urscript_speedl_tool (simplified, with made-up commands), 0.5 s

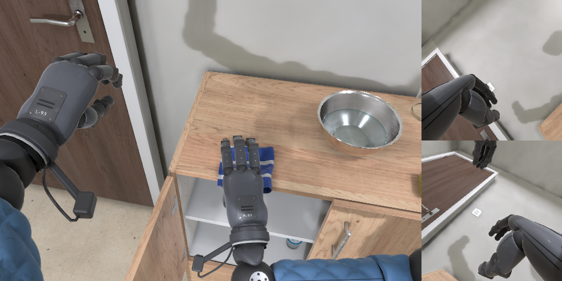R 28 538 413, -5 34 94, -2 -94 34, 62, tips 17 7 124, 27 86 125, 6 86 125, -16 86 121. L -157 338 392, 16 62 77, -28 78 -56, 12, tips 17 -32 124, 25 -61 124, 6 -61 124, -14 -61 121. Camera 1513, -2 75 66, 100 2 0

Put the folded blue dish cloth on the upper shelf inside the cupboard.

right: speedl(in_tool([0.000, -0.097, 0.036, 0.00, 0.00, -0.01]), a=5)
right: rq_move(89)
right: set_thumb([0.000, 0.000, 0.000])
right: set_index([0.000, 0.000, 0.000])
right: set_middle([0.000, 0.000, 0.000])
right: set_ring([0.000, 0.000, 0.000])
left: speedl(in_tool([0.012, 0.083, 0.065, 0.01, 0.01, -0.01]), a=5)
left: rq_move(222)
left: set_thumb([0.000, 0.000, 0.000])
left: set_index([0.000, 0.000, 0.000])
left: set_middle([0.000, 0.000, 0.000])
left: set_ring([0.000, 0.000, 0.000])
